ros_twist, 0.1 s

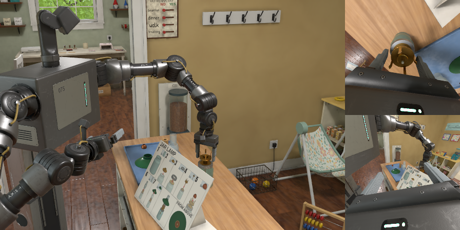R 314 -87 1241, -11 99 -7, 94 13 31, 110. L 533 454 940, 0 0 -100, -99 17 0, 74. Camera 909 -1031 1712, -33 88 -34, 94 34 -1

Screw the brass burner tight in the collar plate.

right_twist: {linear: {x: 0.000, y: 0.000, z: 0.000}, angular: {x: 0.00, y: 0.00, z: 0.00}}
right_gripper: {position: 0.110}
left_twist: {linear: {x: 0.001, y: -0.002, z: 0.007}, angular: {x: 0.00, y: 0.00, z: 1.90}}
left_gripper: {position: 0.074}
